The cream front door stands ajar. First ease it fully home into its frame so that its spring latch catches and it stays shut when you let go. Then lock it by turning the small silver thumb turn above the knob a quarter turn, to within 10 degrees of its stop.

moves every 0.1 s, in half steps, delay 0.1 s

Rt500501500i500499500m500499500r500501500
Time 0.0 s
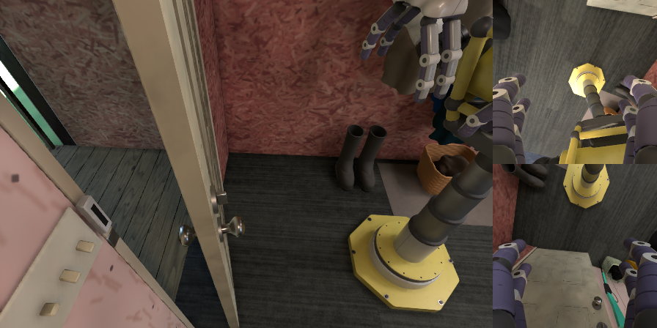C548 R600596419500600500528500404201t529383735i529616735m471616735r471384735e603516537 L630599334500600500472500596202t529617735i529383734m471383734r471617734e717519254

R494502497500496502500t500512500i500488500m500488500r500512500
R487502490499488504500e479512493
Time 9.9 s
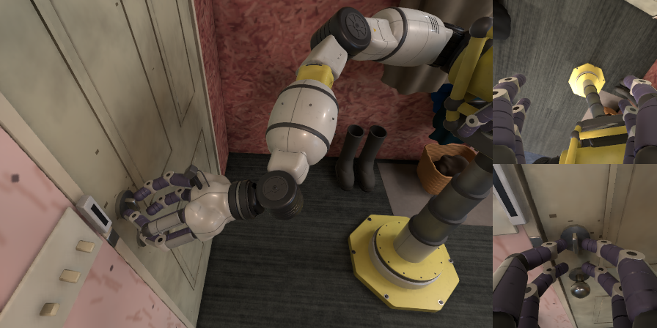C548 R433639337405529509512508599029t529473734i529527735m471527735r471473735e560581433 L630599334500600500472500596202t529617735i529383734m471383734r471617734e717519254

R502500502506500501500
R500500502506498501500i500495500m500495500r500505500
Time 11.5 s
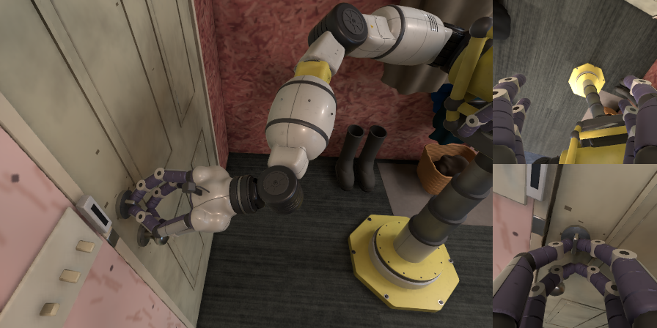C548 R433639341405529509497459591004t530485734i529515734m471509733r471491733e558580437 L630599334500600500472500596202t529617735i529383734m471383734r471617734e717519254

R501494508535490497500i500460479e503486508
R501494508535488497500e494496513
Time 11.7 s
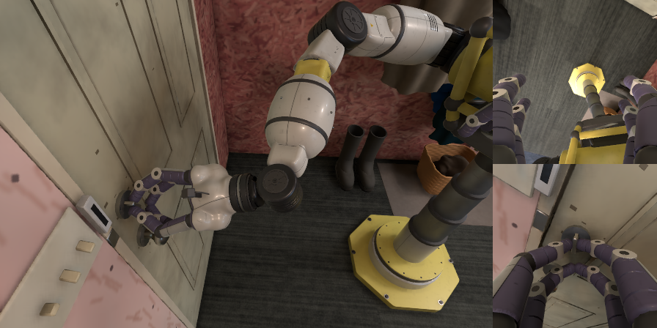C548 R433638342405529510493447584004t529485734i529515734m471509733r471491733e558579437 L630599334500600500472500596202t529617735i529383734m471383734r471617734e717519254

R501494506535488495500e492502515
R499492506535490495500
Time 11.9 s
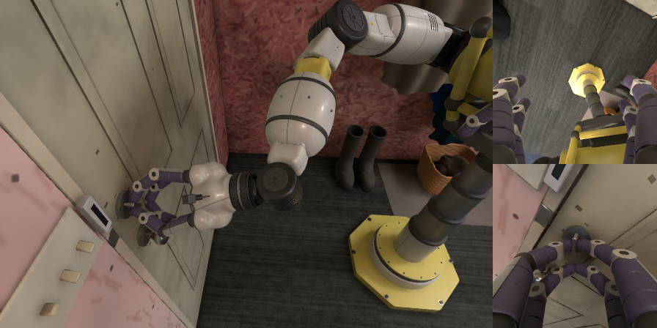C548 R433637343405528510488436576004t529485734i529514734m471509733r471491733e558578438 L630599334500600500472500596202t529617735i529383734m471383734r471617734e717519254

R497492506535490497500
R499492506533488496500
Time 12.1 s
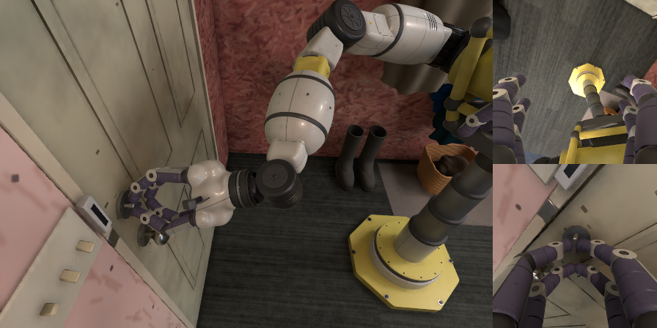C548 R433637344405529510484426565004t530485734i529514734m471509733r471491733e558578439 L630599334500600500472500596202t529617735i529383734m471383734r471617734e717519254

R499492506533488496500e496494514
R499492506535488497500e492504515
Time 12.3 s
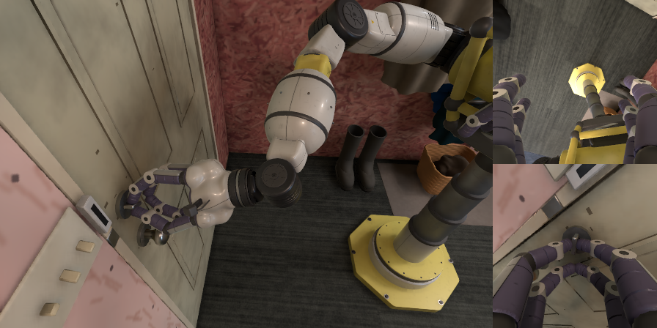C548 R432636344405529510481418554004t530484735i529514734m471509733r471491733e558576439 L630599334500600500472500596202t529617735i529383734m471383734r471617734e717519254

R497492506535488497500e496496512
R497490504535488497500t500530485i500462480e503486508
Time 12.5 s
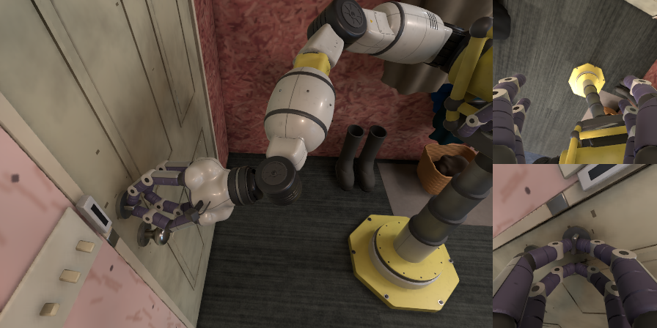C548 R432635345405529510478412542004t530484735i529514734m471509733r471491733e558577440 L630599334500600500472500596202t529617735i529383734m471383734r471617734e717519254

R497490504535488497500e503486505
R497490504535488495500e494500511
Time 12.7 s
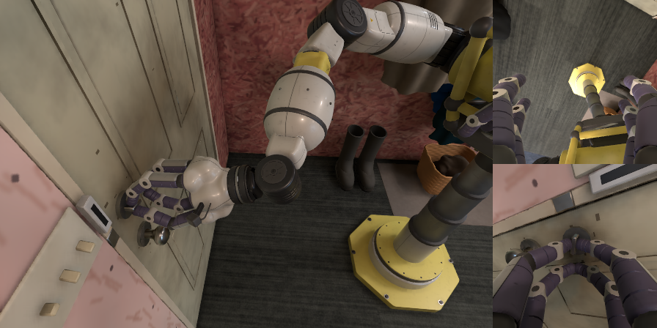C548 R432634345405529510475407528004t530484735i529514734m471509733r471491733e558576440 L630599334500600500472500596202t529617735i529383734m471383734r471617734e717519254

R497490504535488495500e492504513
R497490504535486497500
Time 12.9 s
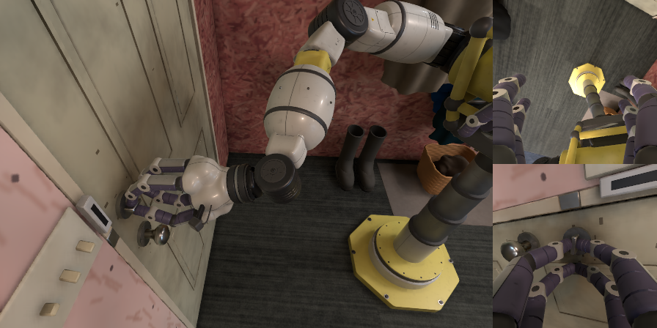C548 R432633345405529511473405514004t530484735i529514734m471509733r471491733e558576440 L630599334500600500472500596202t529617735i529383734m471383734r471617734e717519254

R498490502535486497500
R498490502535486497500e499490506
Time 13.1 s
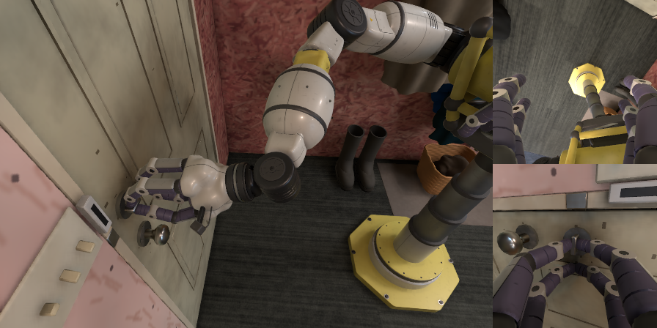C548 R431632345405529510471404499004t530484735i529514734m471509733r471491733e558576440 L630599334500600500472500596202t529617735i529383734m471383734r471617734e717519254

R498490502531488496500e492504515
R498494502519492497500e492506517
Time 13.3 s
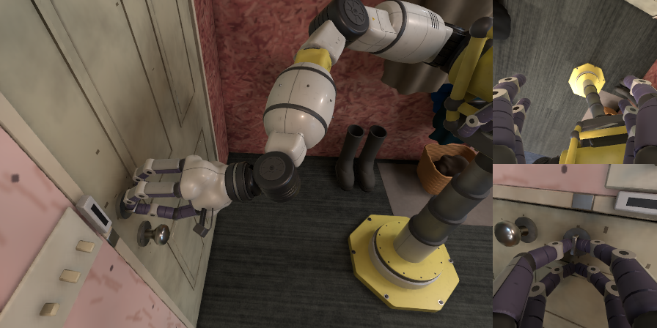C548 R431631345405528511470406484004t530484735i529514734m471509733r471491733e558575439 L630599334500600500472500596202t529617735i529383734m471383734r471617734e717519254

hold
R500498502
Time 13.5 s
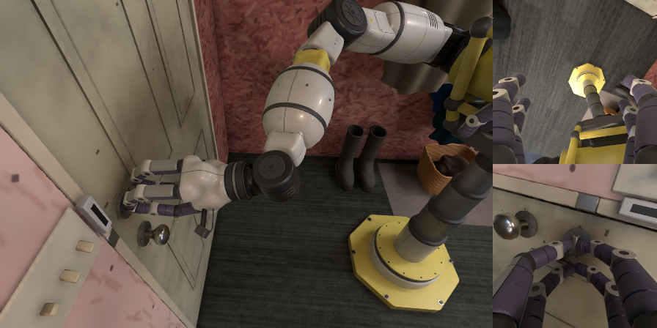C548 R431631345405529511469408476004t531484735i529514734m471509733r471491733e558576440 L630599334500600500472500596202t529617735i529383734m471383734r471617734e717519254

hold
Rt498523489i500471487m500472486r500528486
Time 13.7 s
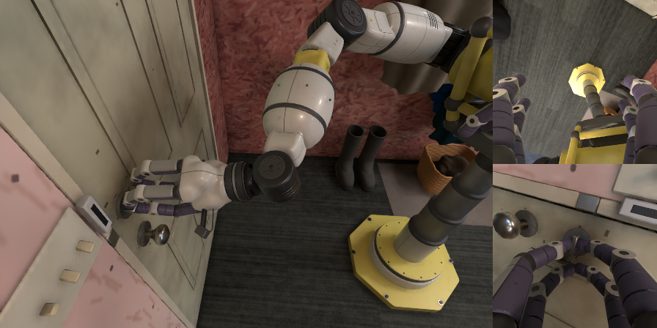C548 R431631345405528511470408476004t531484735i529514734m471509733r471491733e558576440 L630599334500600500472500596202t529617735i529383734m471383734r471617734e717519254

R502498502t499508497i500490496m500490496r500510496
R504498503t500499500i500501500m500501500r500499500
R506496503t500497500i500503500m500503500r500497500
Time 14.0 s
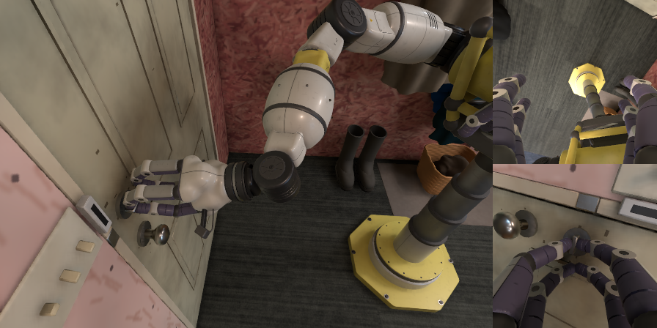C548 R431631345405528511470408476005t531483735i529514734m471510733r471490733e558576440 L630599334500600500472500596202t529617735i529383734m471383734r471617734e717519254

R512494502t500495500i500505500m500504500r500496500
R522492499t499485498i500517499m500518500r500482500
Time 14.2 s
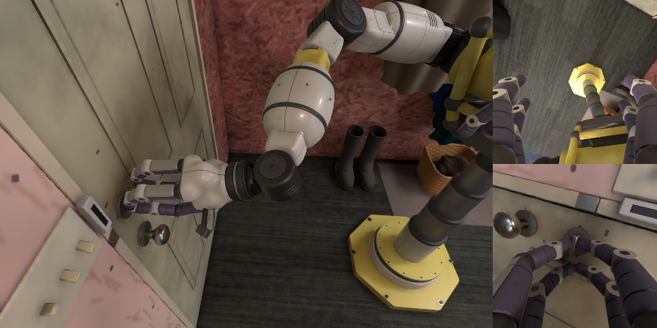C548 R431630345405528511470408476010t531481736i529516734m471512734r471488734e558576441 L630599334500600500472500596202t529617735i529383734m471383734r471617734e717519254

R535490495t498480498i500519501m500522501r500478501
R549486495t498486499i500515501
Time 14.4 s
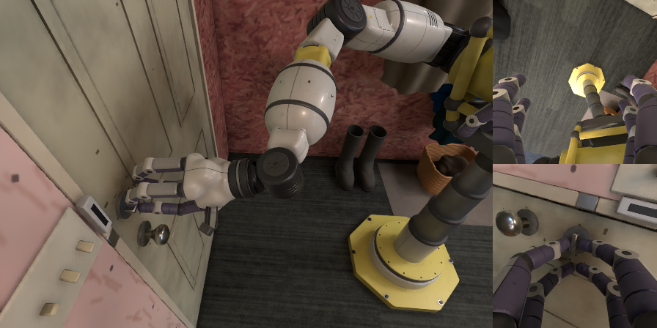C548 R434629345405528510470408476019t531476735i529521734m471516733r471484734e558574442 L630599334500600500472500596202t529617735i529383734m471383734r471617734e717519254

R561482494t499496500r500490501
R570478493t500503500i500502500
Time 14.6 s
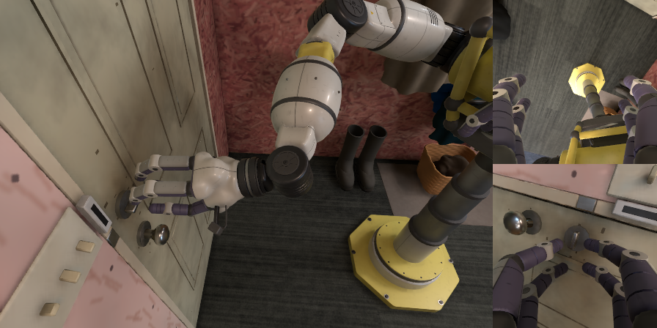C548 R439628345405528509470408475046t530462734i529533734m471531734r471469734e558571443 L630599334500600500472500596202t529617735i529383734m471383734r471617734e717519254

R574478492
R568480493500502498500m500501500r500499500
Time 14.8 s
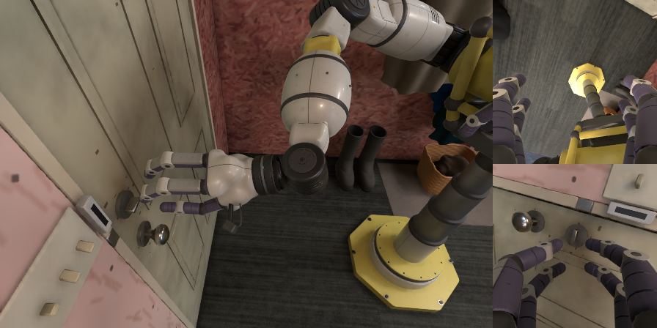C548 R447626344404528509471408475046t529463734i529535735m471534734r471466735e559567445 L630599334500600500472500596202t529617735i529383734m471383734r471617734e717519254

R555484494
R537488497
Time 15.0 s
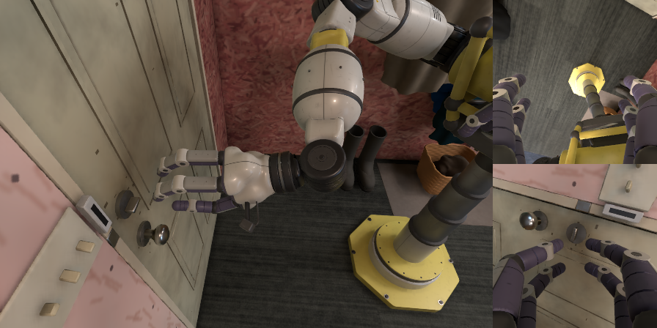C548 R455623343404528508470408475045t530464734i529535735m471535735r471466735e560564446 L630599334500600500472500596202t529617735i529383734m471383734r471617734e717519254

R525494497
R510496497
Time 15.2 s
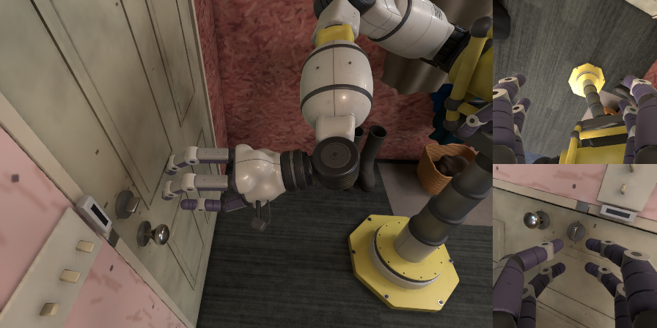C548 R459622343405529508470408475045t530465734i529535735m471535735r471465735e561562446 L630599334500600500472500596202t529617735i529383734m471383734r471617734e717519254

R504500499
hold
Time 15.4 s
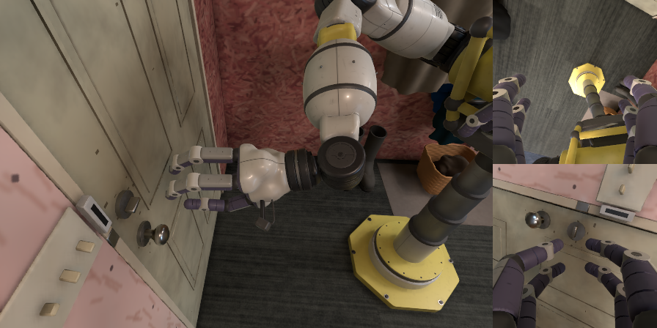C548 R461621342405529509470408475045t530465734i529535735m471535735r471465735e562561445 L630599334500600500472500596202t529617735i529383734m471383734r471617734e717519254

hold
hold
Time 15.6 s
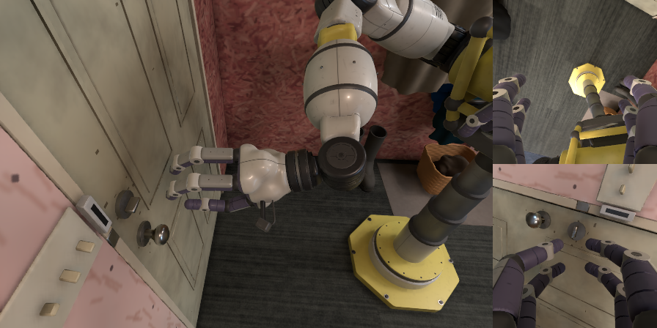C548 R461622342405529509470408475045t530465734i529535735m471535735r471465735e562561445 L630599334500600500472500596202t529617735i529383734m471383734r471617734e717519254

hold
hold
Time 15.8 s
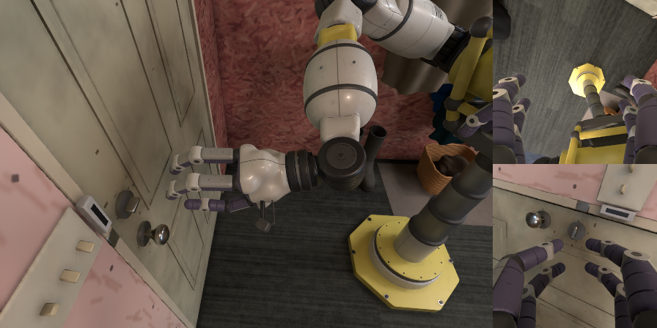C548 R461622342405529509470408475045t530465734i529535735m471535735r471465735e562561445 L630599334500600500472500596202t529617735i529383734m471383734r471617734e717519254

hold
hold
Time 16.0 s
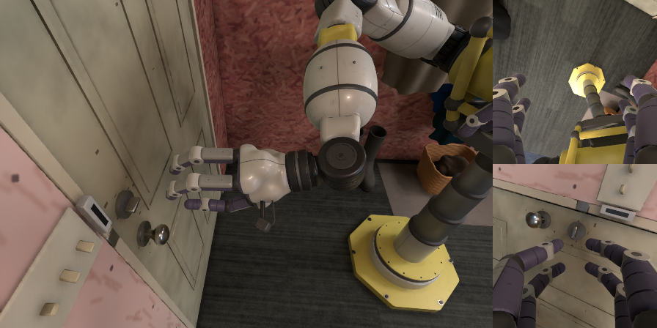C548 R461622342405529509469408475045t530465734i529535735m471535735r471465735e562561445 L630599334500600500472500596202t529617735i529383734m471383734r471617734e717519254

hold
hold
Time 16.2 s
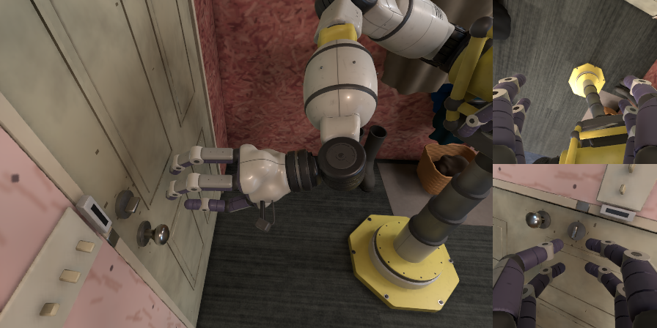C548 R461622342405529509469408475045t530465734i529535735m471535735r471465735e562561445 L630599334500600500472500596202t529617735i529383734m471383734r471617734e717519254

done
